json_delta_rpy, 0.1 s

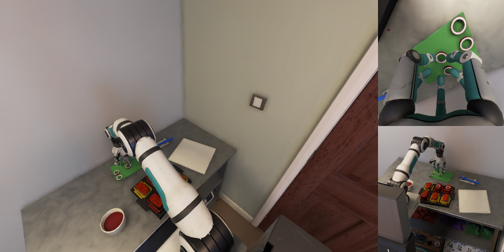R 739 -36 78, -1 0 -100, 100 -3 -1, 45, tips 0 -31 147, 29 -9 146, 18 24 147, -18 24 147, -29 -9 147. Base. Camera 6 126 866, 55 -56 -62, -71 -70 0

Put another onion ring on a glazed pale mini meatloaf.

{"arm": {"position": {"x": -0.1, "y": -0.2, "z": -1.9}}}
